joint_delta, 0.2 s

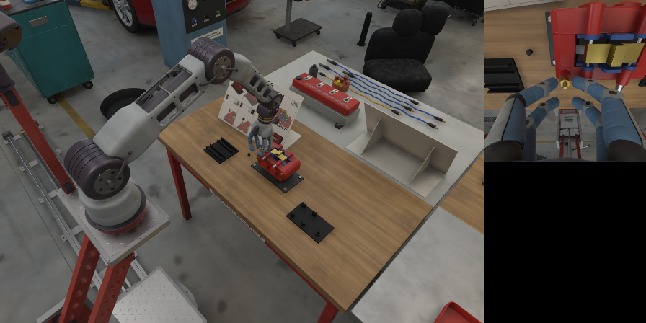R joints 1 64 77 0 49 91, 724 -5 141, -18 1 -98, -3 -100 0, 21, tips 18 -18 146, 18 18 146, -18 18 146, -18 -18 147. Torso joints 630. Base. Camera -18 -668 1149, 47 48 -74, 71 -70 -1

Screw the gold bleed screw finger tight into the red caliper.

R489497507435487272499t500500500i500500500m500499500r500500500 B500500500
